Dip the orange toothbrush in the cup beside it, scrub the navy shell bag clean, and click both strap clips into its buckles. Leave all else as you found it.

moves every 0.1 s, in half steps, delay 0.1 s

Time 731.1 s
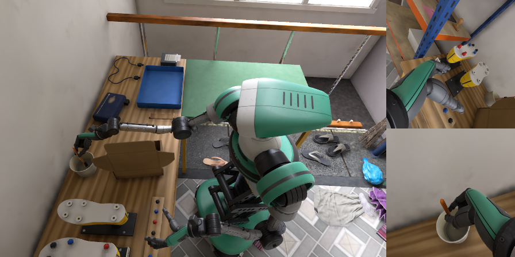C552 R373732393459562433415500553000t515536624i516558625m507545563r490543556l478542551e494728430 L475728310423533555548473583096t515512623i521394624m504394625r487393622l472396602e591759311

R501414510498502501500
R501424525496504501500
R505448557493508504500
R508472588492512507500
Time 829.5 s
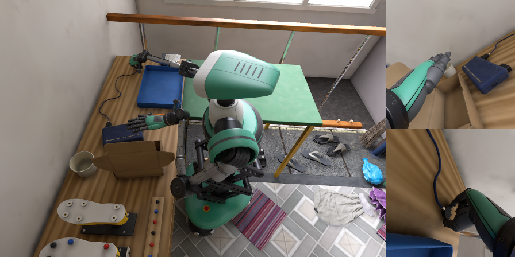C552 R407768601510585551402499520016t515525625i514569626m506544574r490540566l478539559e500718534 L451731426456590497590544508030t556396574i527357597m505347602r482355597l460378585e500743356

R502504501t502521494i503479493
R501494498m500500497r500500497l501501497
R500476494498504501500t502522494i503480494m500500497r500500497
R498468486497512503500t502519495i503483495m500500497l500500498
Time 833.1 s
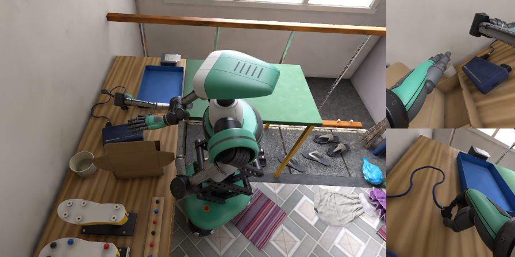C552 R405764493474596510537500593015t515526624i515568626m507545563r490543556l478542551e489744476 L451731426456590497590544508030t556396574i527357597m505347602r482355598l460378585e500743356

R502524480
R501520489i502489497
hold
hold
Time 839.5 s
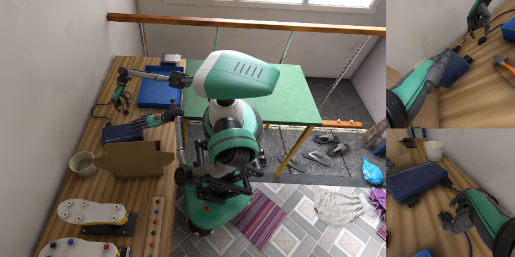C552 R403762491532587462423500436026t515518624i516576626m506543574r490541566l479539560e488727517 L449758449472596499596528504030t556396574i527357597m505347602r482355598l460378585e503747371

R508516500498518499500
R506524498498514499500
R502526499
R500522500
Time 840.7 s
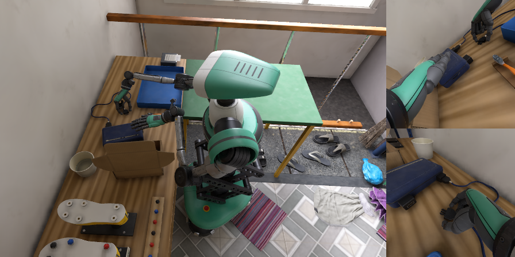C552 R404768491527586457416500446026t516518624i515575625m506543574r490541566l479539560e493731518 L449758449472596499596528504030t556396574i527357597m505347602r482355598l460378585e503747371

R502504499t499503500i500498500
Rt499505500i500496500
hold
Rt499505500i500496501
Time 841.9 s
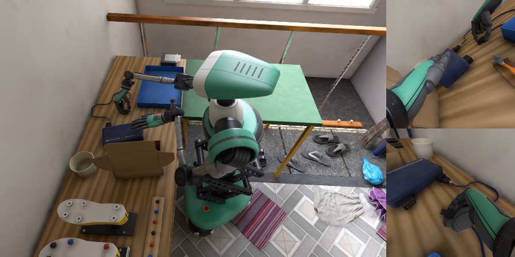C552 R404768491527586457416499446015t516526624i515568626m506543573r490541565l479539559e493731518 L449758449472596499596528504030t556396574i527357597m505347602r482355598l460378585e503747371

R502502499m500500497r500500497l501500497 L500504500
R502488499t502529490m500500497r500500497l501500497 L501520502499500498500
R504472501500502500500i505473490m500500497 L501538502
R514452498500510500500t502521494i504479494m500500497r500500497l500500498 L501544502
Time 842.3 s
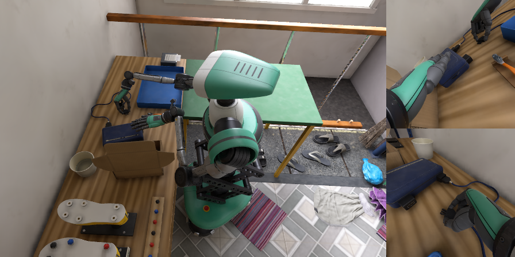C552 R405765491527586456415500447014t515527624i515567625m506543569r490541561l480539555e494731519 L449762450473596498596527503030t556396574i527357597m505347602r482355598l460378585e505748371

R529448498500520500500t501513497i502487497m500500497l500500498 L502540499
R548474494500530500500m500500497r500500497l500500498 L502534499
R562504490500536500500t502516496i501484495m500500497l500501498 L502532499
R551526476498528501500t502519494i502481494r499501498 L500530500
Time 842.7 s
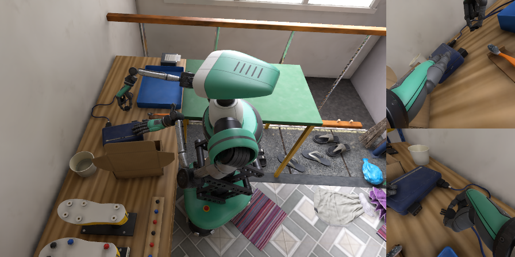C552 R412759490519586453408500462014t515526624i516568626m506544565r491540559l479539553e509734528 L450769450473596499596527503030t556396574i527357597m505347601r482355598l460378585e507750369

R533532463498514501500t503522493i503478493m500501498 L502532499e502502493
R516526462t502520494i503481494r500501499l500501499 L499538498m500501502
R508516470499502498500t502513497i502487497r500501499 L499540498500500494500
R504506484499500498500m500501499l500501499 L499536498l500499500
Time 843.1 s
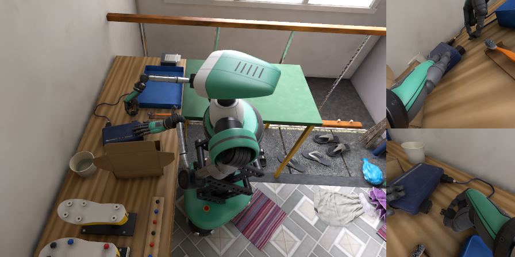C552 R418764483514586451404499471014t515526624i516568625m506544563r490541557l479540551e516737528 L450773450468595499595532504035t556396574i526352591m504341594r482350591l460376583e508750368

Rr500501499 Li501504506m500506508r500506508l500502503
R496502499r500501499l500501500 Li501505507m500507510r500508510
Li501507509m500508511r501510512l500503504
Li501509511m501509512r501511513l501504505
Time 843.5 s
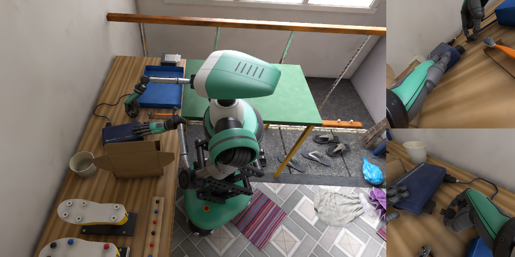C552 R419765481514586451404500471015t515526624i516568626m506545562r490543556l478542551e516738528 L450774450466594498594534504036t556396574i526351590m504340594r482350590l460374582e508750368

Li501509511m501512514l501504506
Lm501513515r501511513
Li501510511m501513515r501512513l501505506
R494502502 Li501510511r501511512l501505506
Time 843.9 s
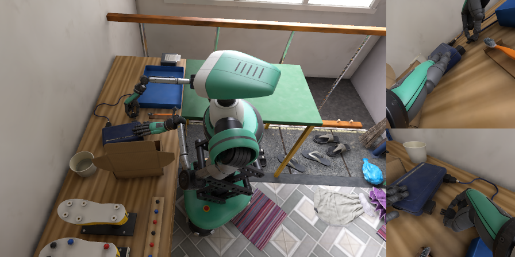C552 R419765481514586451404499471015t515526624i516568626m506545562r490543556l478542551e516738528 L449773450465594498594535504034t556396574i527353592m504342596r482351593l460376584e508750368

Li501511512m500513515r501511512l501506506
Lm500514515r501511512
Li501511511m500514515r500511512l500505504
R496502501 Li501511512m500514515r500512513l500503503
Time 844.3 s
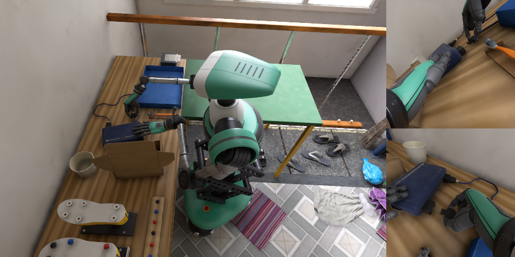C552 R419765481514586451404500471015t515526624i516568626m506545562r490543556l478542551e516738528 L449773450465593498593536504032t556396574i527355594m504344598r482353595l460378586e508750368

Li501511512m500515515r501513513
Lm500515516r501513513
L503538497i501513512m500516516
Li501513512r501513513
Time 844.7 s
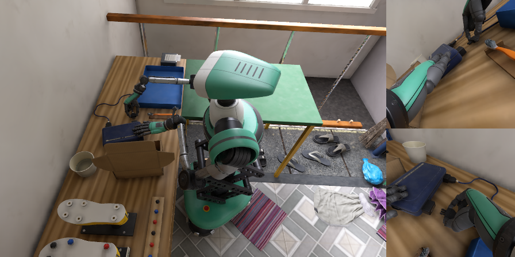C552 R418765481514586451404499471015t515526624i516568626m506545562r490543556l478542551e516738528 L449773450464593499593536504032t556396574i527355595m504344599r482354596l460378586e508750368

L503540497i501513512r501514513l500502502
Lm500516516r501514514
L506542498i501513513m500517516
Lr501514514
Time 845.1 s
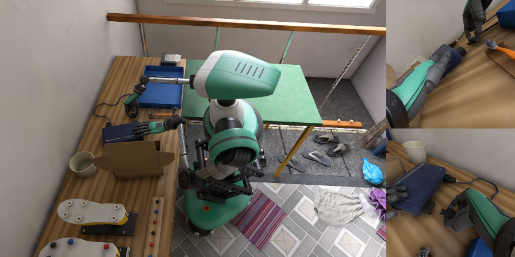C552 R418765481514586451404499471015t515526624i516568626m506545562r490543556l478542551e516738528 L449773450463593499593537504031t556396574i527356595m504345600r482354596l460378586e508750368

hold
Lm501518517l501501502
Li501514514m501519517
Lm501519518l501501501
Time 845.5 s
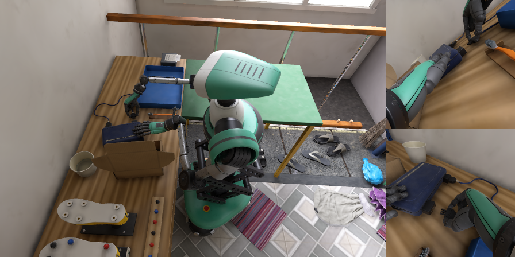C552 R418765481514586451404499471015t515526624i516568626m506545562r490543556l478542551e516738528 L449773450463593499593537504031t556396574i527356595m504345600r482354596l460378586e508750368

R499502496502502499500 Lm500520518
R504500484502506501500
R508500477502508501500 Lr501515514
R508500479502506499500 Lm500521518
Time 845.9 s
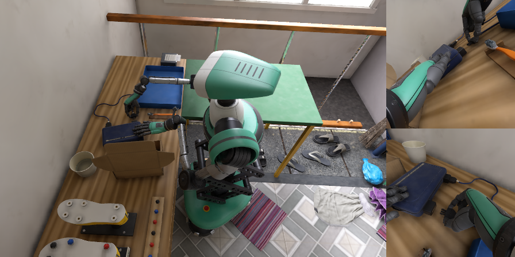C552 R419765479512586451404499474015t515526624i516568626m506545562r490543556l478542551e518738528 L449773450463593499593537504031t556396574i527356596m504345600r482354596l460378586e508750368

R505502482502504499500 Li500514513m500521519
R502502485 Li500514513r501516514
R501502489 Li500515513
Rt503513497 Lm501521519
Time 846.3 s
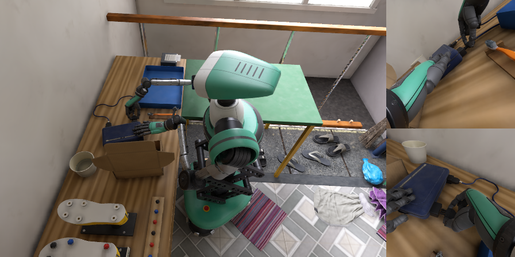C552 R421765475511587452403499476015t515526624i516568626m506545562r490543556l478542551e518738528 L448773450463593499593537504030t556396574i527356597m504346601r482355597l461378586e508750368

R498504499 Lm501522519l499500500
hold
Li500515513
Li500515514l500499499
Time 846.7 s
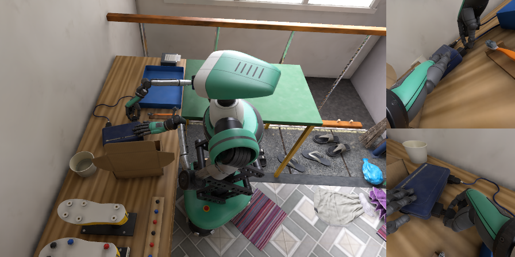C552 R421765475511587452403499476015t516526624i516568626m506545562r490543556l478542551e519739528 L448773450463593499593538504030t556396574i527357597m504346601r482355597l460378586e508750368

hold
R498502499
R500502494 Lm501522519
R503502489 Lm501523519
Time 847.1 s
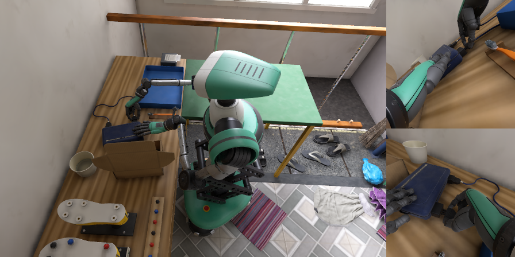C552 R421765475511587452403499476015t516526624i516568626m506545562r490543556l478542551e519739528 L448773450462593499593538504030t556396574i527357597m504346601r482355597l460377585e508750368

R504502484t503515496i501485495 Li501514513r502515514
R505504482t504517495i502482494
R505504482t505519495i503479494 Lm501523519
R506504484t507521494i504477493
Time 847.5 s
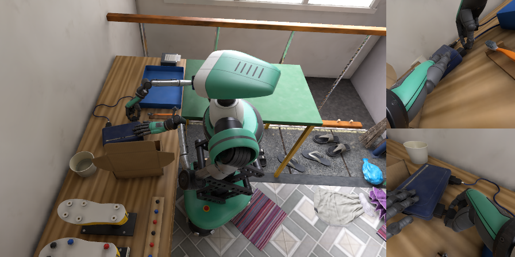C552 R422765473511587452403499476014t514528624i514569625m506545562r490543556l478542551e519739528 L448773450462593499593538504030t556396574i527357597m504346601r482355597l460377585e508750368

Rt506523493i504474492
R503504489t507523492i505473490 Lm501523520
hold
hold
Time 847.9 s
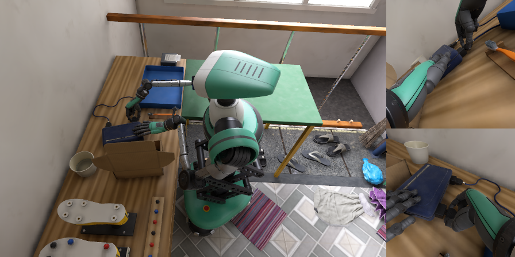C552 R422765472511587453403499477014t514528624i515569625m506545562r490543556l478542551e519739528 L448773450462593499592538504030t556396574i527357597m504346601r482355597l460377585e508750368

Ri504473491 Lm501524520
hold
R502504493i504474492
R499504498t508522493i504475492
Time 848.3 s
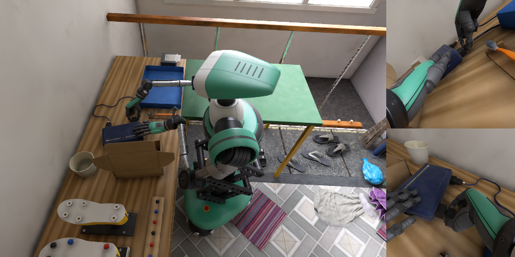C552 R422765472511587453403499476014t514528624i514569625m506545562r490543556l478542551e519739528 L448773450462593499592538504030t556396574i527357597m504346601r482355597l460377585e508750368

R499504498t504511497i502487497
R499504498t499500500i500499500 Lm501525520
Rt499499500i500501500 Lr502515514
Rt500498500i500501500
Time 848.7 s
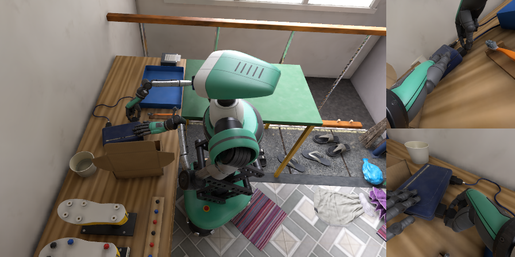C552 R422765473511587452403499476016t513527624i514571626m506545562r490543556l478542551e519739528 L448773450462593499593538504030t556396574i527357597m505346601r483355597l460377585e508750368

Ri500501500 Lr502515514
Rt500498500
R496502507t500499500 Lm500525520
R493502517i501498499 Li500513513
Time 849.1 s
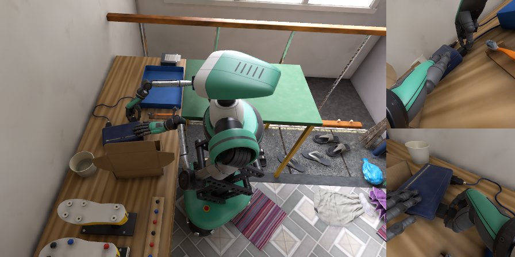C552 R422765472511587452403499476019t513526624i514573626m506545562r490543556l478542551e519739528 L448773450462593499593538504030t556396574i527357597m505346601r483355598l460377585e508750368

R490502524
R489502526 Lr501515514
R492504521 Li500512512
Ri500498500 Lm500525521
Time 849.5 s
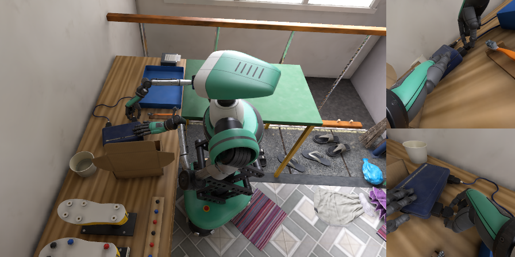C552 R421765477511587452403499476018t513525624i515572625m506545562r490543556l478542551e519738529 L448773450462593499593538504030t556396574i527357597m505346602r483355598l460377585e508750368

R497502503i499500500 Li500513512
R496502501t502501501i500499501m500498512r500497510l501497509 Li500512511
Rt502503501i501496501
Ri501495500 Lr502515513
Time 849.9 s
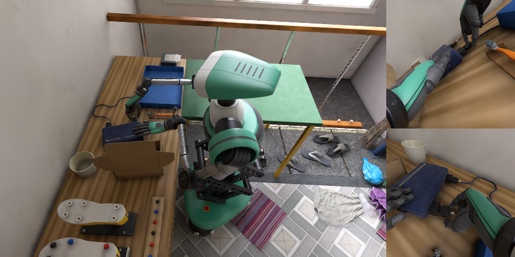C552 R421765477511587452403499476017t514526624i514572625m506543568r490540561l479539555e519738529 L448773450462593499593538504030t556396574i527357597m504346601r482355598l460377585e508750368

Rt500505500 Li500513511
Rt500505500i500499500
Rt500505500
Rt500505500 Li500513512m501526521
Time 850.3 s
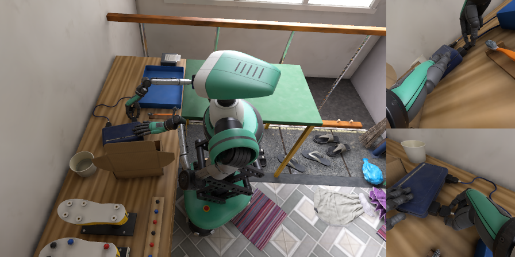C552 R421765477511587452403499476010t515531625i515570626m506543574r490540566l479539560e519738529 L448773450462593499593538504030t556396574i527357597m504346601r482355597l460377585e508750368

Rt500503499i500494499
Rt501507497i501487497m500500498r500501498l500501498
Rt501509497i501486497m500500497r500500497l501500497 Lr502514513
Rt502510497i502487497m500500497r500500497l501500497 Li500514513
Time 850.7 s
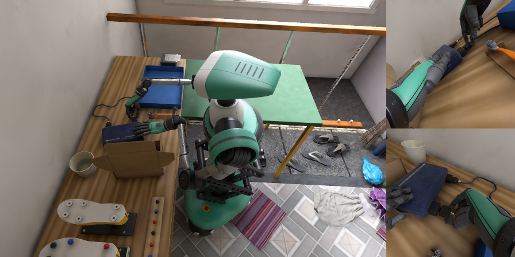C552 R421765477511587452403499476007t515533624i515568626m506543573r490540565l479539559e519738529 L448773450462593499593538504030t556396574i527357597m504346602r482355598l460377585e508750368

Rt502512496i503486496m500500497r500500497l501500497
Rt502514496i503484496m500500497r500500497
Rt502516495i502482495m500500497r500500497l500500498 Li500513512
Rt503518494i503480494m500500497r500500497l500500498
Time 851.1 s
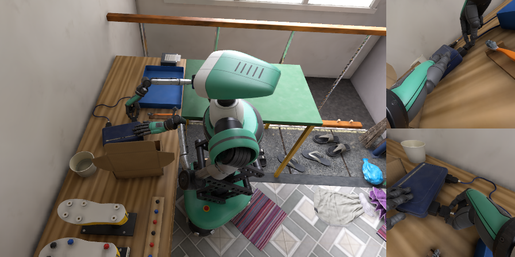C552 R421765478511587452403499476005t514534624i515567625m506543568r490540561l479539555e519738529 L448773450462593499593538504030t556396574i527357597m504346602r482355598l460377585e508750368

Rt504522491i504476491m500500497l500500498 Lm500526520
R502502491500504500500i504475491m500500497r500501497l500501498
R505502482500506500500t504523491i504474490m500500497l500501498
R508504479499506498500m500501498
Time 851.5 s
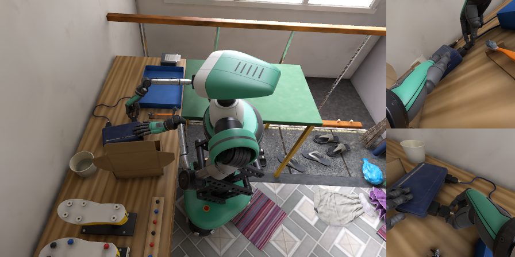C552 R421765477509587452402499479004t512536623i515566625m507543565r491541557l479540552e520738529 L448773450462593499593538504030t556396574i526357597m504347601r482355597l460377585e508750368

R510504476499506498500 Lm501526521
R510504476498504499500t507522492m500501499r499501499l500501499
R511506476498502499500t507522491m500501499 Lm502526521
R512506478 Li502512512
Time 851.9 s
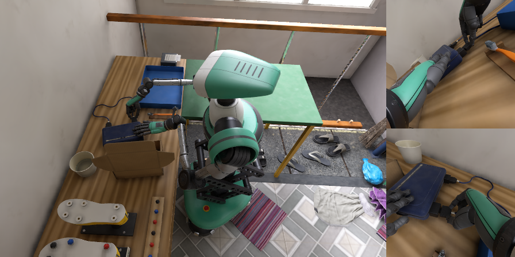C552 R421764477507588452401499484004t510537623i514568625m506544563r490541556l479541551e521739529 L448773450462593499592538505030t556396574i526357597m503346601r481355597l460377585e508750368

R512506478t507521492r500502499 Lr503513513
R514506477
R516506476
hold
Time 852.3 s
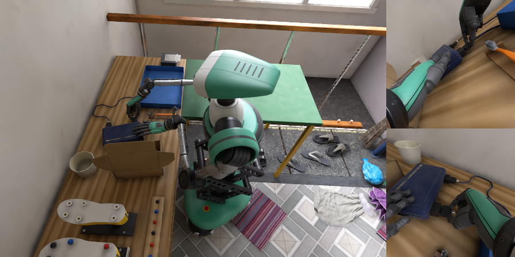C552 R422764476506588452401499485003t510539622i514570626m506545563r490543556l478541551e522739529 L448773450462592499592538505030t556396574i526357597m503346601r481355597l460377585e508750368

R512506478 Lm503526522r504513513
hold
Li503512512r504514513
hold
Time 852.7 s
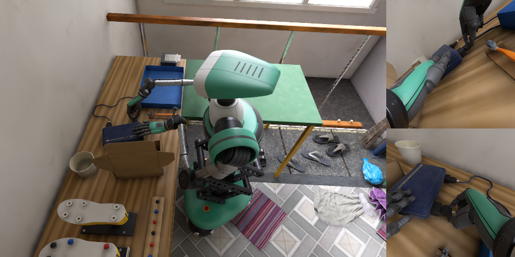C552 R423764476506588452401498485003t510540622i514571626m506545563r490543556l478541551e523738529 L449773450462592499592538505030t556396574i526357597m504346602r482355597l460377585e508750368

Li503512511m503526521
Rt508520491i506467488 Li503511511r504513512
R512506478497498497500t508522490i506465487
R514506477 Li503511510
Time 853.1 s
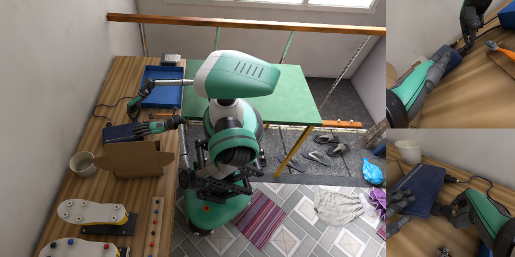C552 R423764476506588452401499486003t510540622i514571626m506545563r490543556l478541551e523739529 L449773450462592499592538505030t556396574i527357597m504346602r482355598l460377585e508750368

R516506476497500497500t508522490
R516506476 Lr504513512
R516506476498500499500 Li503511510
R516506476
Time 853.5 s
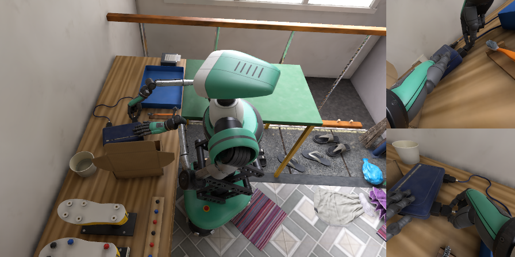C552 R424764476504588452401499489002t510541622i515572626m506545563r490543556l478541551e525739529 L449773450461592499592539506029t556396574i526357598m504347602r482355598l460377585e508750368

hold
Lm503525520
Li503510509r505512511
Lm503525519
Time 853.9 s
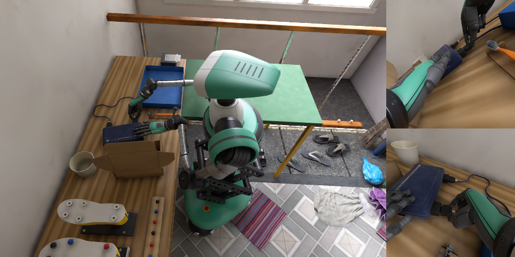C552 R424764476503588452400498490002t510542621i515573626m506545563r490543556l478541551e525739530 L449773450461592499592539506029t556396574i526358598m504347602r482356598l460377585e508750368

Lm503524519
hold
hold
R511508476
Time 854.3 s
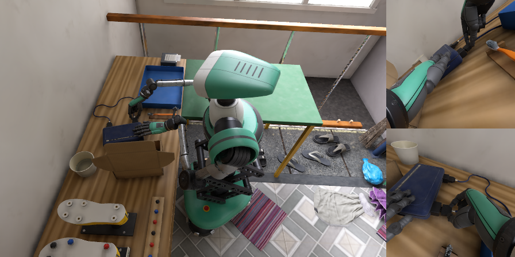C552 R424764476503588452400498490002t510542621i515573626m506545563r490543556l478541551e525739530 L449773450461592499592539506029t556396574i526357597m504347602r482355598l460377585e508750368

Lm504524519
R513510475 Li504510510
hold
R513510473i505463486 Lm504524520
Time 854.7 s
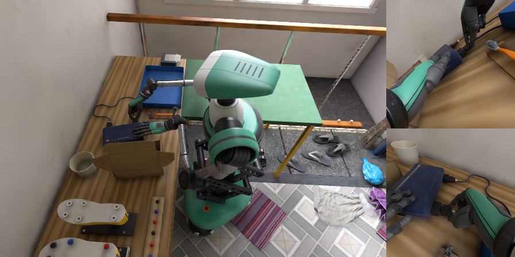C552 R425765475503587452401498490000t511543621i516572626m506545563r490543556l478541551e526739529 L449773450461592499592539506029t556396574i527357597m504347602r482355597l460377585e508750368

R510510476499496496500 Li503510509
R511510476
Li503509509
R511510476 Li503510510r505512512
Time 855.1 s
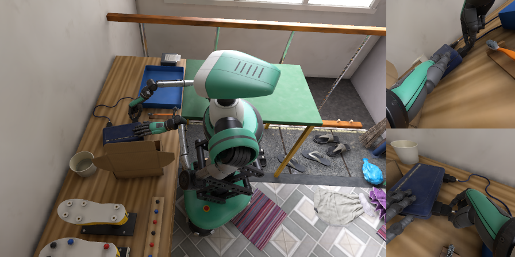C552 R425765475502588452400498491000t510544621i516572626m506545563r490543556l478541551e526739529 L449773450461592499592538506030t556396574i527357597m505346601r482355597l460377585e508750368

hold
Li503510510m503525521
hold
Lr505513512
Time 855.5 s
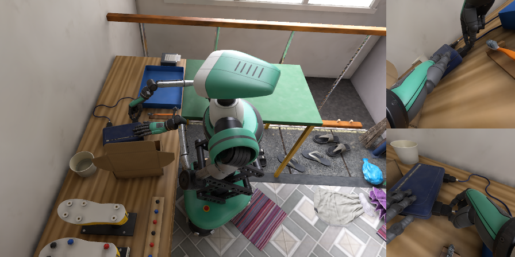C552 R425765475502588452400498491000t510544621i515573626m506545563r490543556l478541551e526739529 L449773450462592499592538506030t556396574i527357597m504346601r482355597l460377585e508750368

hold
R510508476t506514494i503471492 Lm503526521
R498508488497490497500t502505498i501490498
R487508500497488497500t501500500i501500500
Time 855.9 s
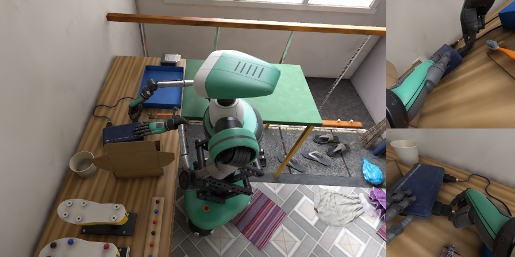C552 R425765475503588452400498490000t509544621i514573626m506545563r490543556l478541551e525739529 L449773450461592499592539506030t556396574i527357597m504346601r482355597l460377585e508750368

R483508505t501499500i502502500 Li503509509
R482506510t501500499i501503500 L502536501
R483496520t501500499i501504500 L502510501498504480500
R482480530t502495500i500505500m500499502r500499501l500499501 L505480503499502484500m501526521r503513512
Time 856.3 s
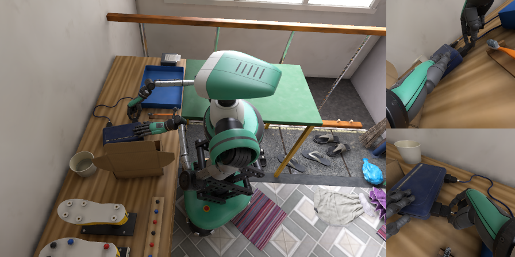C552 R423765476506587451401499486006t509539622i516574626m506545563r490543556l478541551e522738529 L449772449462593499593538505029t556396574i528357598m506347602r484356598l460377585e508750368

R485456534t504482503i500506500m500499505r500499502l501498503 L516462504499502482500r502511510
R490436530500502500500t504485503i499500500m500498507r500499505l500498505 L528452504497504478500i500501501m500522516r501507506
R492424530498514499500t503484502i499504500m500499507r500499504 L538442493i498494494m500516511r498497498e490490507
R490428530494524500500t502485501i500508500m500500506r500499506l500500502 L538434482500502494500i497493493m500509505r497490491e489490497
